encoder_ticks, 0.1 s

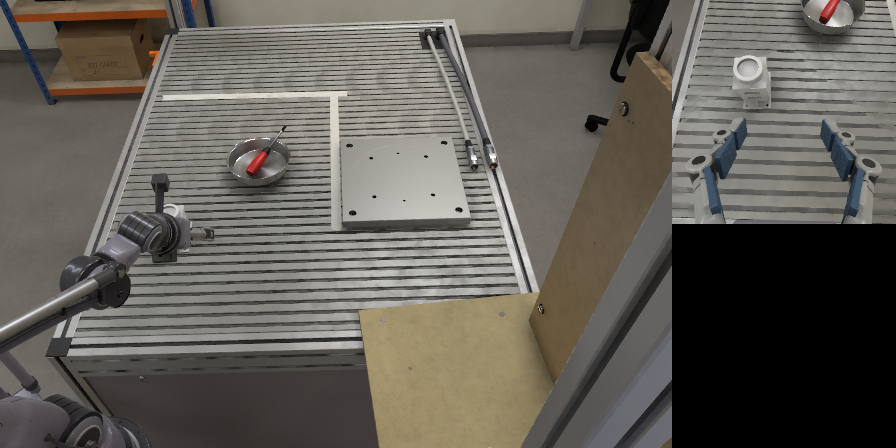R joints -20 -21 116 20 55 -32, 338 193 108, 44 46 -77, 72 -70 0, 84. Camera 51 -515 895, 47 49 -74, 70 -72 -3
1823,1811,3369,2279,2673,1679,84

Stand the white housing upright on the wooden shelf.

1749,1863,3413,2240,2655,1746,84
